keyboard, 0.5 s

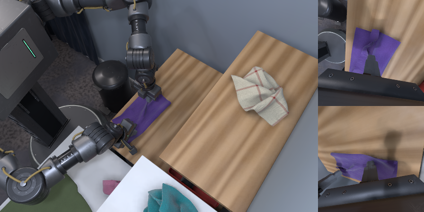R -135 1025 418, 30 86 40, -52 50 -69, 0. L -72 996 562, 0 100 0, 79 0 -61, 0. Base. Camera 1842, -2 88 47, 100 3 0

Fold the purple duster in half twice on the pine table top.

R> z2 L> d3 f1 w12 e14 z15
